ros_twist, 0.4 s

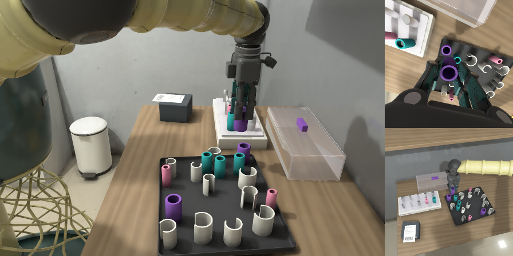R 747 -183 189, -1 0 -100, -10 -100 0, 34. Base. Camera 488 -894 526, 15 87 -47, 99 -17 0

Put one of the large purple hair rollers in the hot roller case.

twist: {linear: {x: 0.125, y: 0.193, z: 0.000}, angular: {x: 0.00, y: 0.00, z: 0.00}}
gripper: {position: 0.025}
cmd_vel: {linear: {x: 0.000, y: 0.000}, angular: {z: 0.000}}
